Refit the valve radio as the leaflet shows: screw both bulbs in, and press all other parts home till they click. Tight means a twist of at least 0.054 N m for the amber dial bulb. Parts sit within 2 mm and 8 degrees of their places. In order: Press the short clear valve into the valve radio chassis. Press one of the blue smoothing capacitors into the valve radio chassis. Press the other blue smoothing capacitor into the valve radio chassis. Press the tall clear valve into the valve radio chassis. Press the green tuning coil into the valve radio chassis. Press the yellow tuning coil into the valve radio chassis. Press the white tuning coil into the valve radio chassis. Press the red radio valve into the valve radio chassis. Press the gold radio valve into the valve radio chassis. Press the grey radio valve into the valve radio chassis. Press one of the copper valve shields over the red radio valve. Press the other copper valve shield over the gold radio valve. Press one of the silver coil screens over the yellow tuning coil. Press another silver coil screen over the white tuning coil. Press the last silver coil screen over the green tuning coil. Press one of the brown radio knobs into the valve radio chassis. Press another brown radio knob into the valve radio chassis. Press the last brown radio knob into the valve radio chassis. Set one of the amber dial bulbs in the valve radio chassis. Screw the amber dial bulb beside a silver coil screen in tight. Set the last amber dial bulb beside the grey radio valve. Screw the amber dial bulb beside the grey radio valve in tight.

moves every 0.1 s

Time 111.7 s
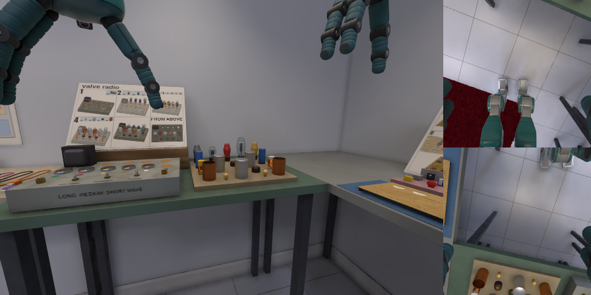C509 R551475318500600501415501448126t500425646i512574647m488574647e617446296 L459493302500600499585500553126t500575645i512426647m488426647e406438249 E469510

hold
R500496499 L500495500
R501487498501500501500e501493500 L501485499501500501500e501499500
R501478498e501484498 L501475499502500501500e502495499
R500474499501500501500e500477496 L501472499e505490497
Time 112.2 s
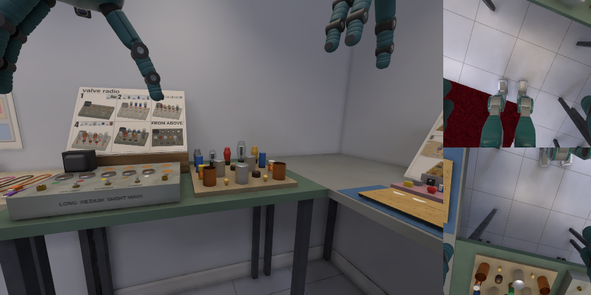C509 R552473317499600502415500448126t500425646i512574647m488574647e617448295 L460490301499600501585500553126t500575645i512426647m488426647e407442248 E469510

R500481499e501477495 L500481499e505491497
R499485500e502475493 L499486500e506490495
R499490502e502472491 L499491501499500500500e507492494
R499497503498500499500e501473491 L499500502498500499500e507499496
R499503502e499485496 L499506502e503505499
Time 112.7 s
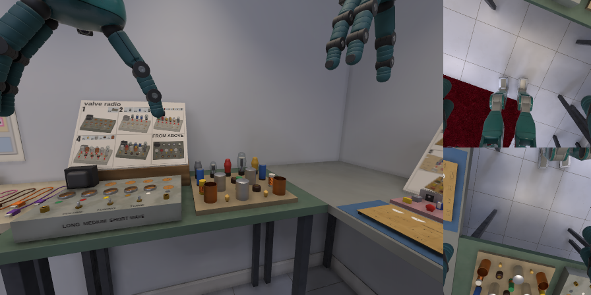C509 R552479316500600501415500448126t500425646i512574647m488574647e618446290 L460496300500600500585500553126t500575645i512426647m488426647e411450245 E469510

R499504502
hold
hold
hold
B502498498
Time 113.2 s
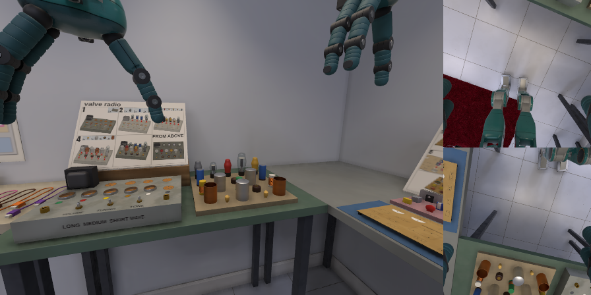C509 R552480316500600501415500448126t500425646i512574647m488574647e618446290 L460498300500600499585500553126t500575645i512426647m488426647e411452245 E469510

B505495493
B510490486
B515485479
B520481472
B524477466
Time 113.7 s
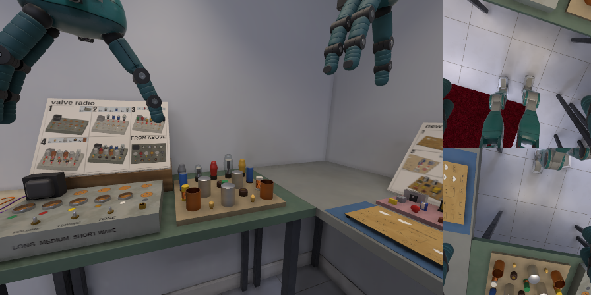C509 R552480316500600501415500448126t500425646i512574647m488574647e618446290 L460498300500600499585500553126t500575645i512426647m488426647e411451246 E469510

B528473461
B530470458
B533467454
B535464450
B536463448
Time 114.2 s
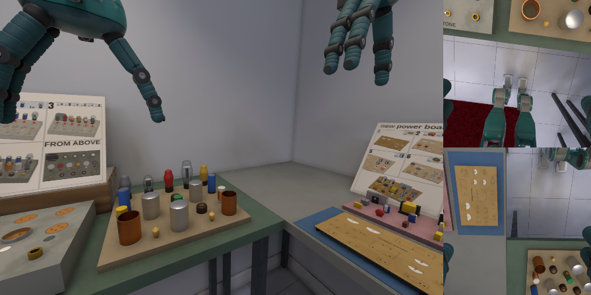C509 R552480316500600501415500448126t500425646i512574647m488574647e616446289 L460498300500600499585500553126t500575645i512426647m488426647e410451240 E469510

B537462447
B537462447
B537462446
B537462447
B536463449
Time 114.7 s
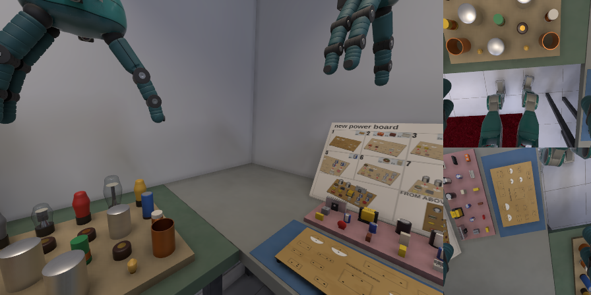C509 R552480316500600501415500448126t500425646i512574647m488574647e616446289 L460498300500600499585500553126t500575645i512426647m488426647e410451240 E469510

B534466452
B531469456
B527472460
B524475465
B521480471
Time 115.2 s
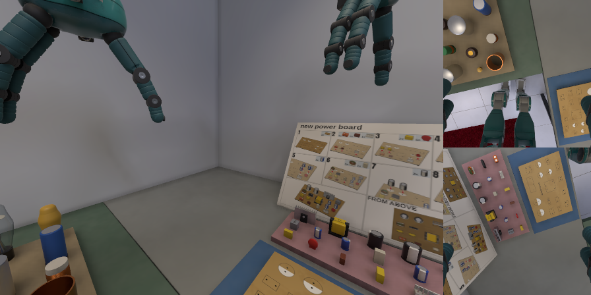C509 R552480316500600501415500448126t500425646i512574647m488574647e617446289 L460498300500600499585501553126t500575645i512426647m488426647e410451242 E469510

B517484477
B512489483
B507493490
hold
hold
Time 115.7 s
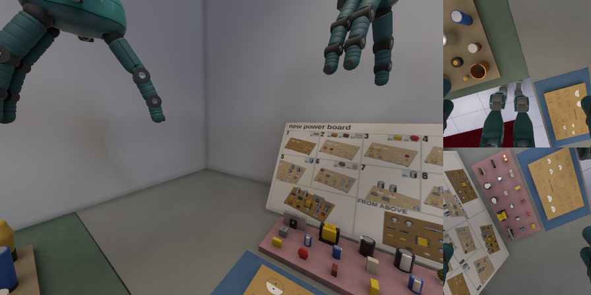C509 R552480316500600501415500448126t500425646i512574647m488574647e618446290 L460498300500600499585501553126t500575645i512426647m488426647e411451245 E469510

hold
hold
hold
hold
hold
hold
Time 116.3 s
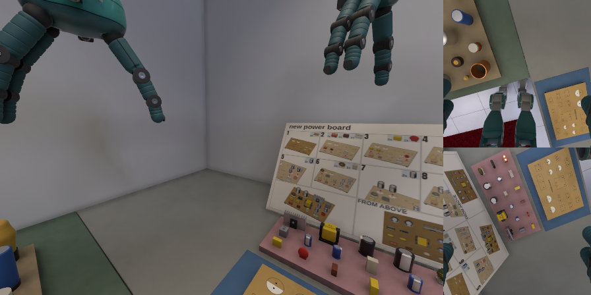C509 R552480316500600501415500448126t500425646i512574647m488574647e618446290 L460498300500600499585500553126t500575645i512426647m488426647e411451245 E469510

E502500
E516503
E542507
E574512
E605517
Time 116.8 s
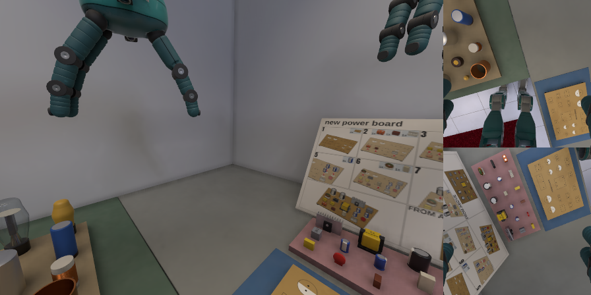C511 R565480308500600501408500461126t500425646i512574647m488574647e626445272 L471497305500600499592500540126t500575645i512426647m488426647e415451258 E477511

E630522
E646525
E653526
E651525
E639523
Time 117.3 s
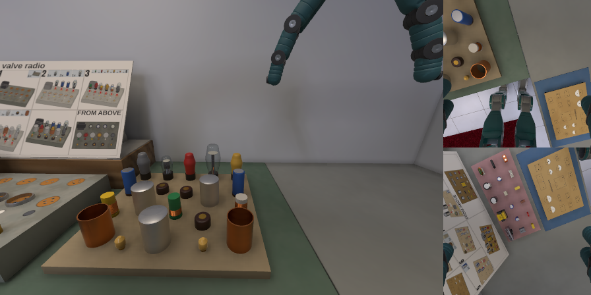C519 R603476231501600500410500544126t500425646i512574647m488574647e616442161 L540494300499600500590500457126t500575645i512426647m488426647e467448311 E526519

E618520
E588515
E554509
hold
hold
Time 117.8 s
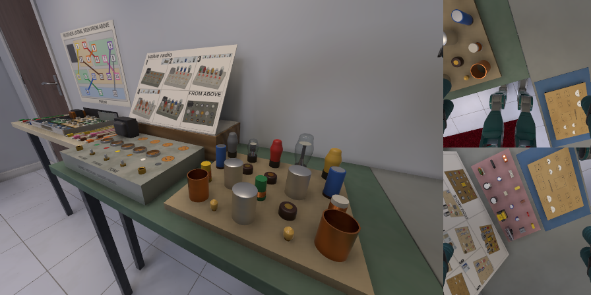C523 R597475192501600500433500574126t500425646i512574647m488574647e583441122 L564492280499600500567500426126t500575645i512426647m488426647e501446318 E548523

hold
hold
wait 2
L495505510500499500500t500497500i500503500m500503500
L490510522500498500500t500489500i500511500m500511500
L483515536500493500500t500488500i500512500m500512500
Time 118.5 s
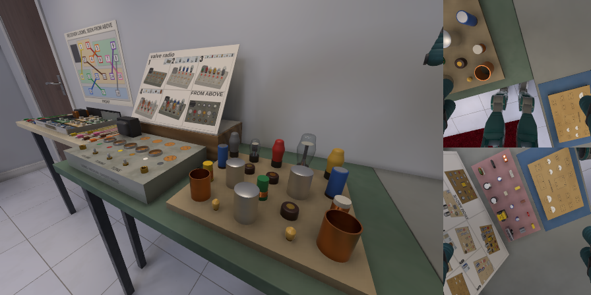C523 R596475191501600500434500575126t500425646i512574647m488574647e581441121 L562495284499600500568501426124t500571646i512430647m488430647e499448321 E549523

L478519546500487500500t500489500i500511500m500511500
L476522551500481500500t500492500i500511500m500511500
L476523552500477500500t500494500i500511500m500511500
L476522551500476500500t500495500i500511500m500511500
L475523552500476500500t500494500i500511500m500511500
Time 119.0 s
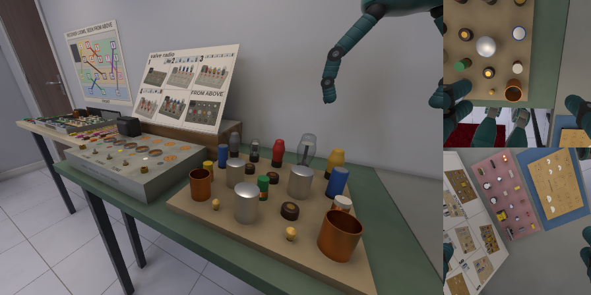C523 R596475191501600500434500575126t500425646i512574647m488574647e581441121 L549506311499600500590500456093t500558646i512448647m488448647e479454335 E549523

L476523552500476500500t500493500i500511500m500511500
L476522552500476500500t500492500i500511500m500511500
L476522552500476500500t500492500i500511500m500511500
L476522552500476500500t500491500i500512500m500512500
L476523552501476500500t500491500i500511500m500511500e475505505
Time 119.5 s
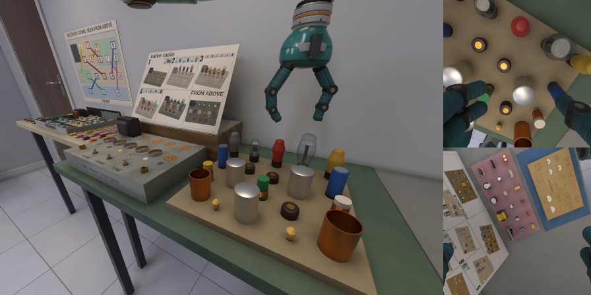C523 R596475191501600500434500575126t500425646i512574647m488574647e581441121 L536519339500600499600500501066t500547646i512463647m488463647e461460340 E549523

L476523551501478500500t500491500i500505500m500505500
L477524548501483500500t500490500i500504500m500504500
L480524542501488500500t500489500
L487522527500494500500t500493498i500508498m500508498
L494518514500498500500t500497500i500501500m500501500
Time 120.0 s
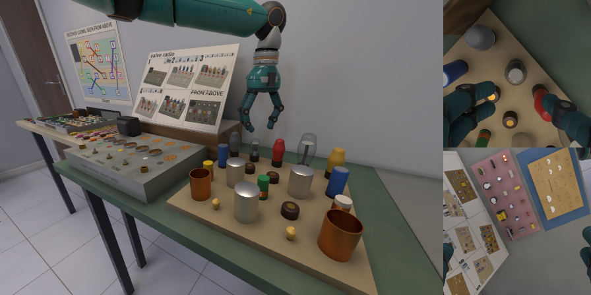C523 R596474191501600500434500575126t500425646i512574647m488574647e582441121 L524532362500600499596501529044t500533646i512471647m488471647e453464342 E549523

L499510505t500493498i500505499m500505499
Lt500498501i500497501m500497501
L500500499t500499500i500498500m500498500
hold
L500501500
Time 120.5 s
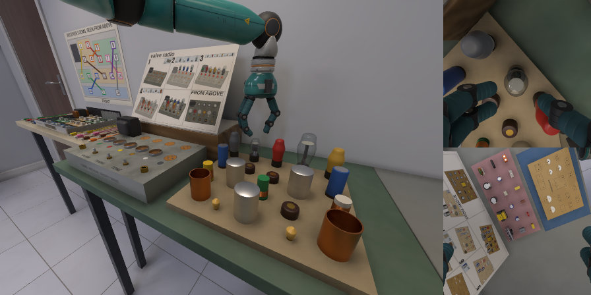C523 R596474191501600500434500575126t500425646i512574647m488574647e582441121 L524534364500600500596500529041t500530645i512472647m488472647e453465342 E549523

L500504501
L500508500
L500513500
L500516500t500497500i500502500m500502500
L500518500t500494499i500504499m500504499
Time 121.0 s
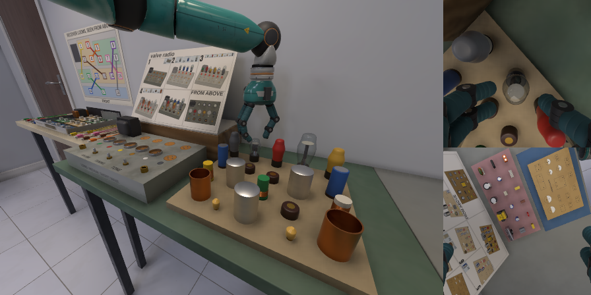C523 R596475191501600500434500575126t500425646i512574647m488574647e582441121 L524540364500600500596500529041t500530645i512471646m488471646e453468342 E549523

L500517500t500497500i500503500m500503500
L500513500t500495499i500504499m500504499
L500509500t500486496i500511498m500511498
L500505500t500497500i500502500m500502500
Lt500491498i500507499m500507499
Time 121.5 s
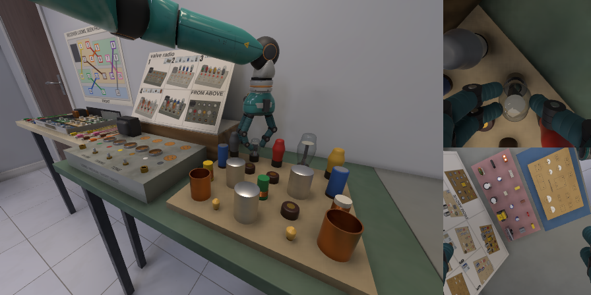C523 R596474191501600500434500575126t500425646i512574647m488574647e582441121 L524546364500600500596500529026t500521644i512478645m488478645e454471342 E549523

Lt500499500i500502500m500501500
Lt500485495i500512497m500511497
Lt500474488i500520493m500520493
Lt500470485i500524491m500523491
Lt500470485i500524491m500523491
Lm500523491
hold
Li500525490
hold
L499500500
L499491500
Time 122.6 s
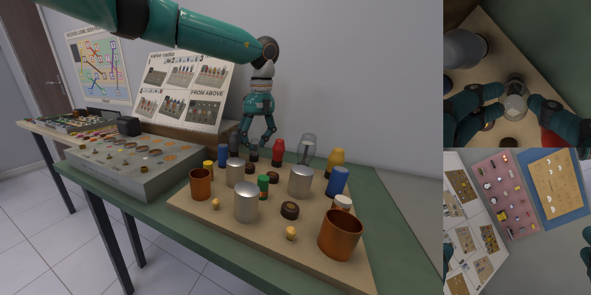C523 R596475191501600500434500575126t500425646i512574647m488574647e582441121 L524545364500600500596501529022t500519644i512479646m488480645e454471342 E549523

L500480500
L500465500
L500457499
L501462497
L501476495
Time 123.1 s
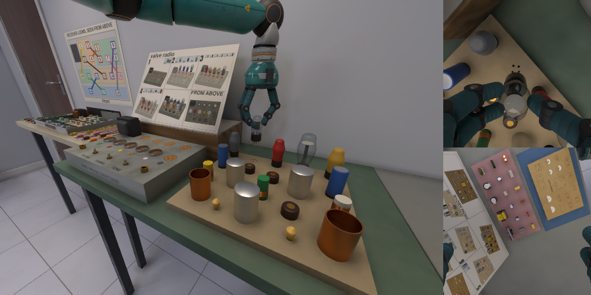C523 R596475191501600500434500575126t500425646i512574647m488574647e582441121 L524527363500600500596500529022t500519644i512479646m488480645e452463342 E549523

L501488497
L501496499
hold
hold
L500490500500499500500
L499478500500496500500
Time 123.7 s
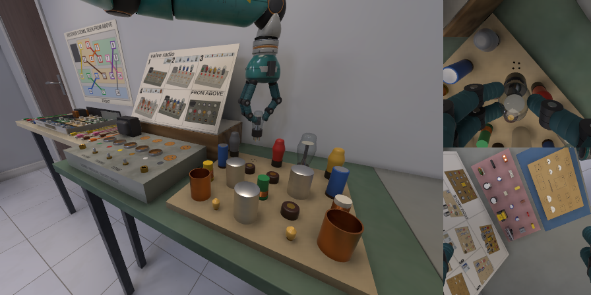C523 R596474191501600500434500575126t500425646i512574647m488574647e582441121 L524524363500600500596500529022t500519644i512479646m488480645e452461342 E549523

L494466501500489500500e494482498
L487462503500481500500
L476468507500472500500
L465480510500465500500
L460491511499461500500
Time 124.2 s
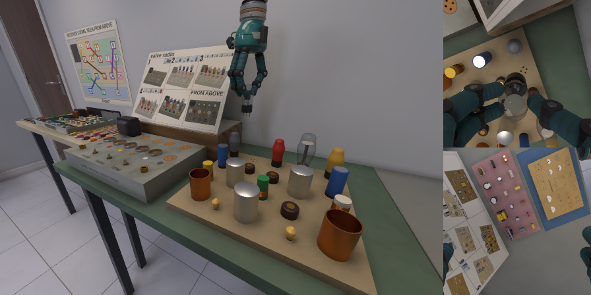C523 R596475191501600500434500575126t500425646i512574647m488574647e582441121 L516508365500600500580500561022t500519644i512479646m488480645e443453340 E549523

L459499511499458500500
L460505511500458500500
L460508511500459500500
L459509512499458500500
L459508512499457500500
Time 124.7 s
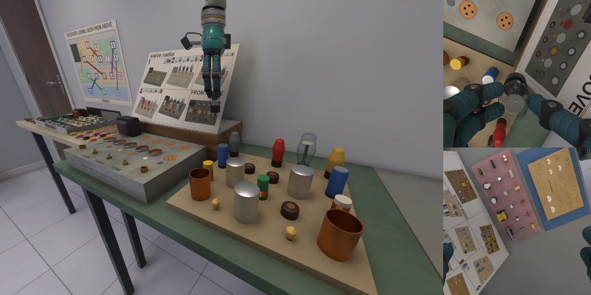C523 R596475191501600500434500575126t500425646i512574647m488574647e582441121 L494509371500600500513500599022t500519644i512479646m488480645e425451337 E549523

L460508511500458500500
L460508511500458500500
L461508511500459500500
L460508511500459500500
L459508511500458500500
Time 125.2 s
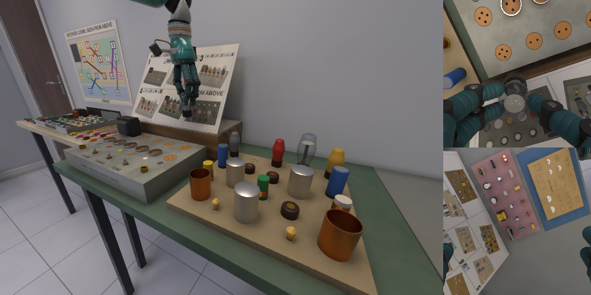C523 R596474191501600500434500575126t500425646i512574647m488574647e582441121 L469514377500600500431500573022t500519644i512479646m488480645e411449330 E549523

L459508511500458500500
L459508512500458500500
L459508512500458500500
L457510512500459500500
L454512513500462499500
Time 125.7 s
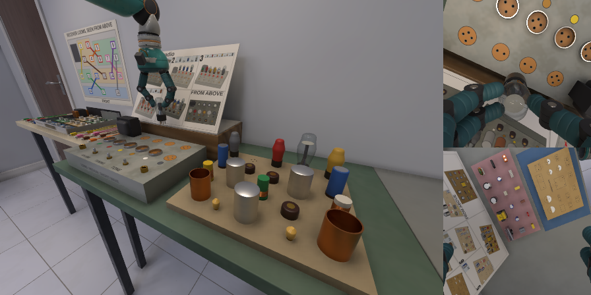C523 R596474191501600500434500575126t500425646i512574647m488574647e582441121 L448518383500600500400500508022t500519644i512479646m488480645e402446324 E549523

L456513512500473500500
L461515510500484500500
L476516507500492500500
L490515503
L498509501
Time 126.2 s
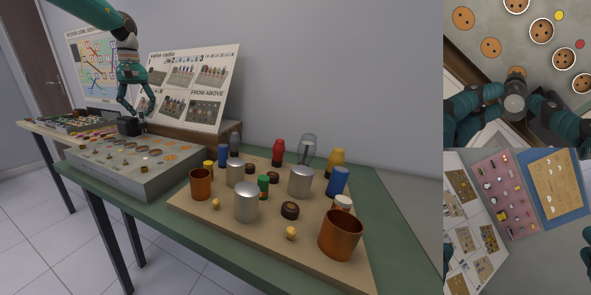C523 R596474191501600500434500575126t500425646i512574647m488574647e582441121 L429527388500600500404500471022t500519644i512479646m488480645e400446322 E549523

hold
hold
L500500499
hold
L500503500
L500505500
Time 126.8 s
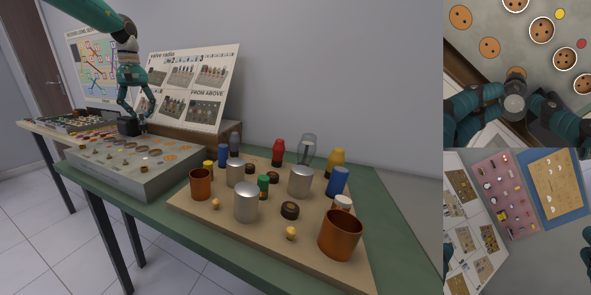C523 R596474191501600500434500575126t500425646i512574647m488574647e582441121 L429528388500600500404500471022t500519644i512479646m488480645e400446323 E549523

L499508500
L499509499
L500509499
L501509500
L500509501
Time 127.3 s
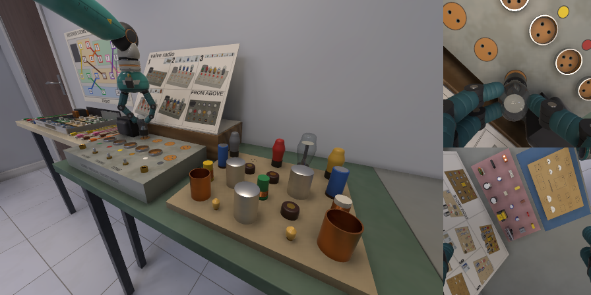C523 R596474191501600500434500575126t500425646i512574647m488574647e582441121 L429533388500600500404500471022t500519644i512479646m488480645e401448324 E549523

L500508500
L500508500
L500509500
L500510499
L501513499
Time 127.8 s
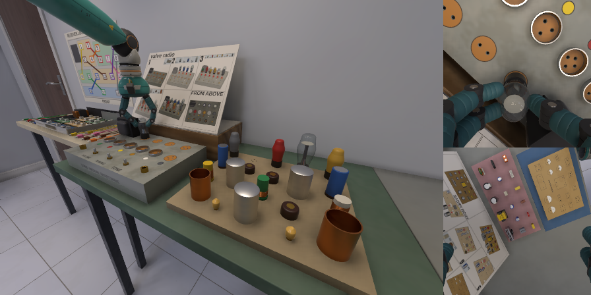C523 R596475191501600500434500575126t500425646i512574647m488574647e581441121 L429536388500600501404500471022t500519644i512479646m488480645e401449325 E549523

L501515499
L501515499
L501513499
L501511499
L501507499
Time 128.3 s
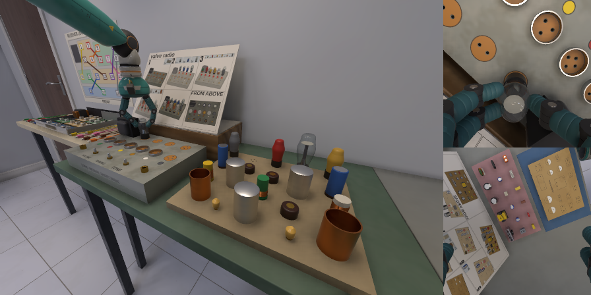C523 R596475191500600500434500575126t500425646i512574647m488574647e582441122 L428536389500600501404500471022t500519644i512479645m488480645e402449325 E549523

L501503499
L501503499
hold
hold
L501500499
L501498499
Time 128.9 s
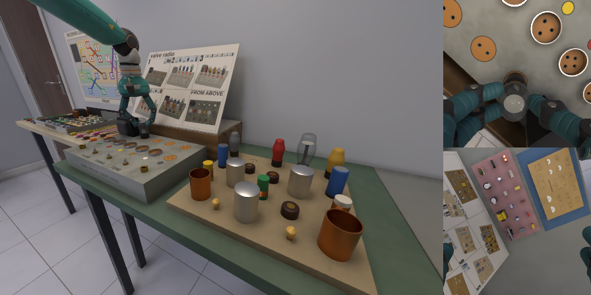C523 R596474191501600500434500575126t500425646i512574647m488574647e582441121 L429535388500600500404500471022t500519644i512479646m488480646e402448324 E549523

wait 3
Lt500485494i500513496m500512496
L501499499t500501500i500501500m500501500
Lt500501500i500499500m500499500
L501499499t500502500i500497500m500497500
L501499499t500502500i500496500m500496500
L501497500t500503500i500496500m500496500
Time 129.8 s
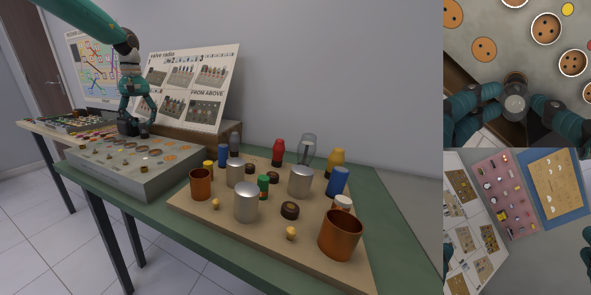C523 R596474191501600500434500575126t500425646i512574647m488574647e582441121 L429535388500600500404500471028t500522644i512476646m488477646e401448324 E549523

L500490500i500498500
L499482500i500501500m500499500
L502475498t500502500i500501500
L508472495500501500500t500503500i500499500m500499500
L523479488500505500500t500503501
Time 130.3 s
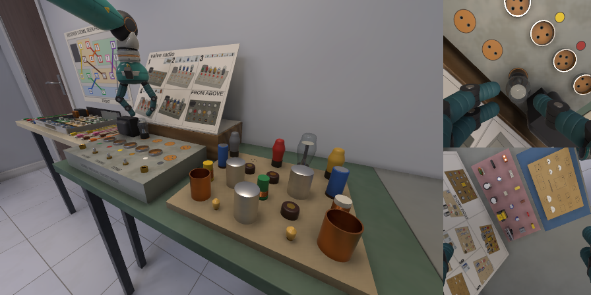C523 R596474191501600500434500575126t500425646i512574647m488574647e582441121 L431525387500600500404500472034t500525644i512475646m488474646e400445322 E549523

L539489481500509500500
L549500477500515500500
L553506475500519500500
L553508474500520500500
L553509474499520500500
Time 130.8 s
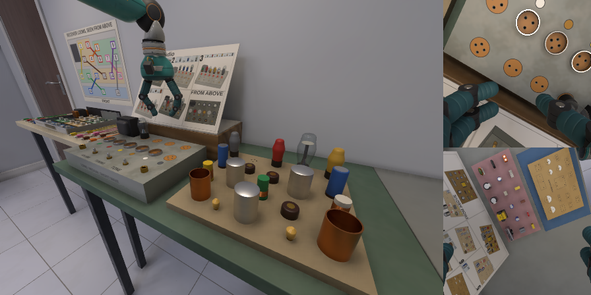C523 R596474191501600500434500575126t500425646i512574647m488574647e582441121 L456524375500600501400500501037t500528645i512473646m488474646e403447325 E549523

L553510474499520500500
L553510475500520500500
L552509475500520500500e528512518
L552510475500519500500
L549512476500515499500
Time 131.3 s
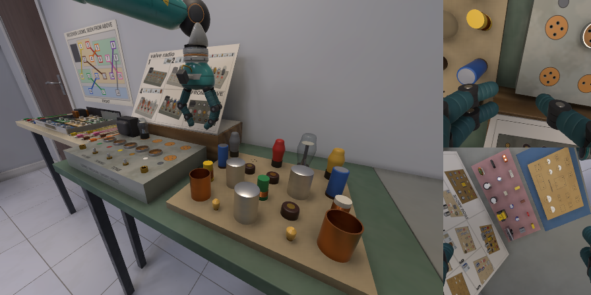C523 R596475191501600500434500575126t500425646i512574647m488574647e582441121 L486529361500600500408499538037t500528645i512473646m488474646e417455335 E549523

L541515479500511499500
L527515487500506500500
L514514494
L504509498
L500504499
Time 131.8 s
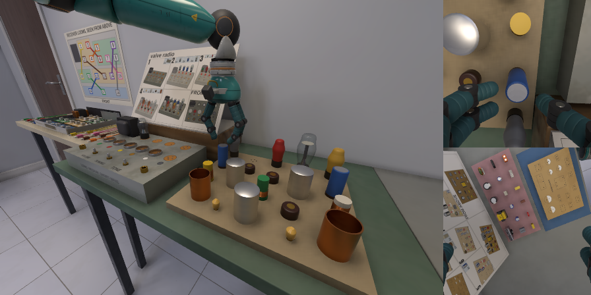C523 R596475191501600500434500575126t500425646i512574647m488574647e581441121 L499536354500600500412499548037t500528645i512473646m488474646e428461339 E549523

hold
L500500500
hold
L500503501
L500506502
L500510502
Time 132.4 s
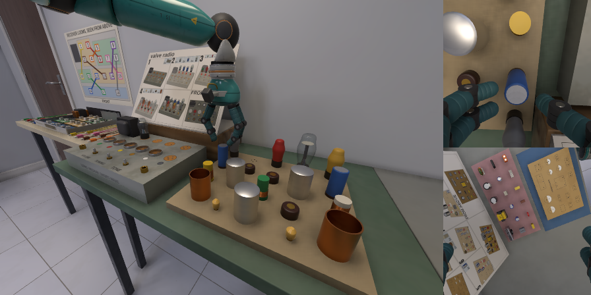C523 R596475191501600500434500575126t500425646i512574647m488574647e582441121 L499538355500600500412500547037t500528645i512473646m488474646e428461339 E549523

L500512503t500498500i500502500m500502500
L499512502t500494499i500503500m500503500
L500512501t500497500m500502500
L500510500t500495499i500503500m500503500
L500507500t500487496i500511498m500511498
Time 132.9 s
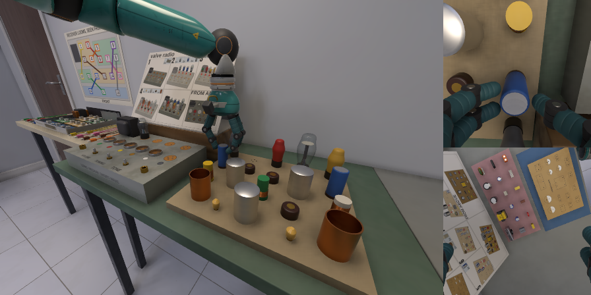C523 R596475191501600500434500575126t500425646i512574647m488574647e582441121 L499544355500600500412500547030t500524645i512476646m488476646e429464340 E549523

L500504500t500498500i500502500m500502500
Lt500491497i500507498m500507498
Lt500506502i500498501m500497501
Lt500492498i500507499m500507499
Lt500480492i500517495m500516495
Lt500470484i500525490m500524490
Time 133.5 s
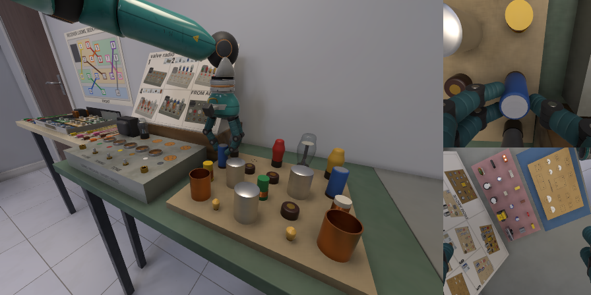C523 R596475191501600500434500575126t500425646i512574647m488574647e582441121 L499545355500600500412500547020t500518644i512480646m488482646e429465340 E549523

hold
Lt500471484i500525489m500523490
Lt500477489i500522492m500519493
Lt500481492i500519494m500516495
Li500519493m500516494
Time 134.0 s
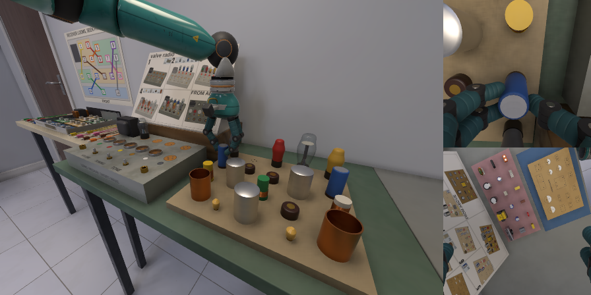C523 R596475191501600500434500575126t500425646i512574647m488574647e582441121 L499545355500600500412500547019t500517644i512480646m488483646e429465340 E549523

L500500500
L500495500
L500485500
L500471500
L500458500
